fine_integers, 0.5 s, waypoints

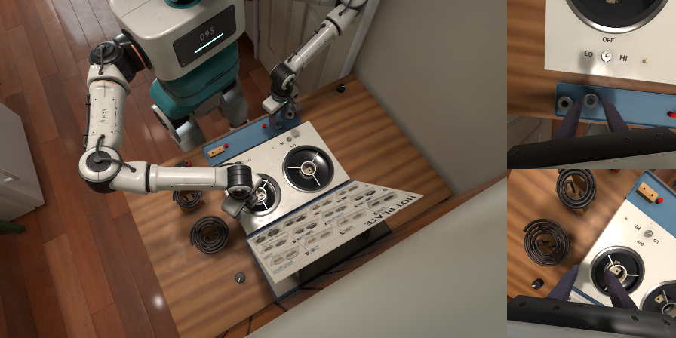R 504 -196 886, 1 0 -100, -22 98 0, 63. L 318 134 817, 0 0 -100, 3 -100 0, 48. Base. Camera 713 -324 1809, -29 24 -93, 67 75 -1
50448,-19557,88644,-3467,31151,-3,6263,31783,13359,81728,-31410,-475,-31,4837,0,0,0

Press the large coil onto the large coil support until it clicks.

48227,-36830,87172,3059,31199,-23,6563,31778,13387,81718,-31400,-475,-36,4837,1,1,0
